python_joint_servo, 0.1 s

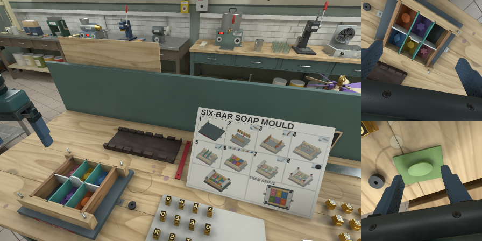R joints 83 73 -124 49 -62 59 -97, 370 -671 47, 0 0 -100, 91 -41 0, 56. L joints 133 68 -125 104 -74 92 -149, 421 371 316, 1 0 -100, 0 100 0, 110. Torso joints 510. Base. Head 0 36. Camera 117 0 594, 81 0 -59, 0 -100 0
right.servo_j([1.453, 1.271, -2.170, 0.853, -1.079, 1.030, -1.690])
right.gripper.move(0.056)
left.servo_j([2.320, 1.187, -2.176, 1.811, -1.298, 1.602, -2.594])
left.gripper.move(0.110)
torso.move(0.510)
base.move(0.000, 0.000, 0.000)
head.move(-0.002, 0.628)

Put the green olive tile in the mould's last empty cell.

right.servo_j([1.427, 1.264, -2.165, 0.847, -1.065, 1.014, -1.705])
